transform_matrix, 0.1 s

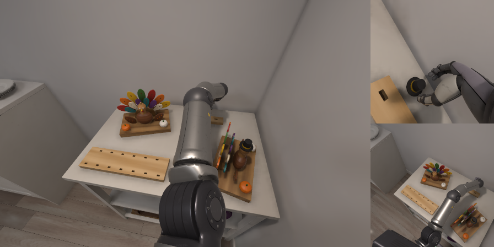R 71 -789 905, 0 0 -100, 30 -95 0, 47, tips 12 10 105, 20 69 106, 5 69 105, -8 33 56. Base. Head -78 45. Camera 67 -83 1455, 15 -69 -71, -98 -21 0
matrix: 0.953 0.304 -0.002 0.071 0.304 -0.953 0.000 -0.789 -0.002 -0.001 -1.000 0.905; gripper: 0.047; thumb: 0.012 0.010 0.105; index: 0.020 0.069 0.106; middle: 0.005 0.069 0.105; ring: -0.008 0.033 0.056
base: 0.000 0.000 0.000
head: -1.357 0.785

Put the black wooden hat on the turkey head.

matrix: 0.953 0.304 0.000 0.073 0.304 -0.953 0.001 -0.789 0.000 -0.001 -1.000 0.900; thumb: 0.012 0.009 0.105
